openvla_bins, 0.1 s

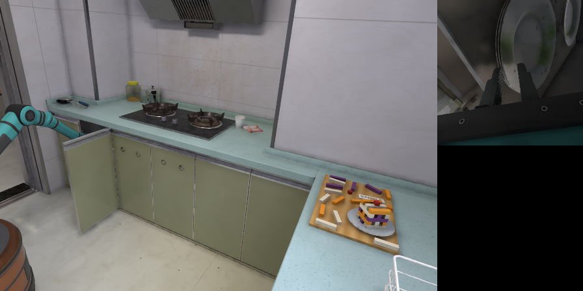R -981 37 2259, 39 40 83, 43 -88 22, 24. Base. Camera 1030, 6 -92 -39

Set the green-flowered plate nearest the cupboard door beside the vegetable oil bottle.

129 128 129 128 128 128 55 128 128 128
